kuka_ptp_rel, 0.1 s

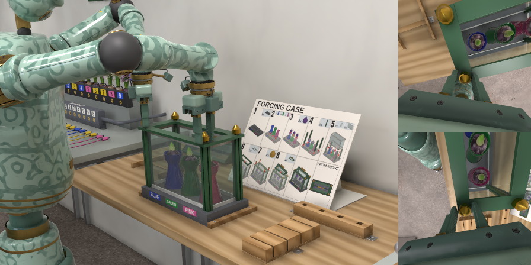R joints 112 27 -110 85 -104 94 -105, 536 -147 249, 0 0 -100, 76 65 0, 34. L joints 130 24 -123 121 130 -72 108, 375 95 250, -1 0 -100, 9 -100 0, 34. Torso joints 341. Base. Camera 417 -1482 600, 8 97 -24, 99 -9 -5

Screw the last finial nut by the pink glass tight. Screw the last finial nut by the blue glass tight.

R: GRIP(18.8)
L: GRIP(18.9)
